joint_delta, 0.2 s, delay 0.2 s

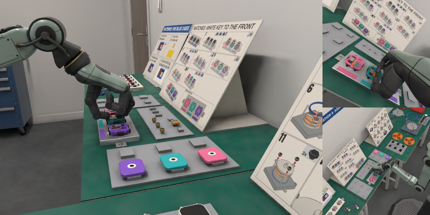R joints -19 -6 115 5 -71 -1, 496 185 823, -1 7 -100, 93 36 1, 4, tips 22 39 129, 24 72 131, 8 54 76, -13 52 67. Torso joints 672. Camera 709 -461 1050, -12 95 -28, 99 12 -3

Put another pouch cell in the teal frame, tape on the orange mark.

R499500501499498501501t500499500i500501500m500499501r500499500
